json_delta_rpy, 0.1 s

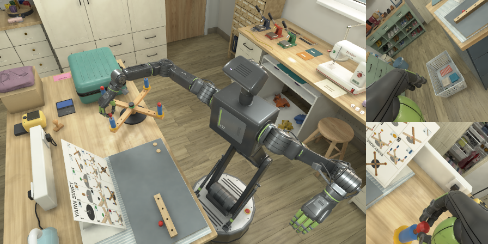R 473 -549 187, 0 2 -100, 100 -6 0, 15, tips 15 32 124, 24 62 125, 6 62 125, -10 43 56, -22 42 51. L 200 474 206, 0 1 -100, -98 17 0, 96, tips 15 12 123, 21 -106 124, 4 -106 125, -13 -107 122, -28 -104 102. Base. Camera 814 460 1150, -46 -52 -72, -75 66 0

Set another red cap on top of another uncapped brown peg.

{"right": {"position": {"x": -0.1, "y": -0.3, "z": -2.5}, "grip": 0.00}}
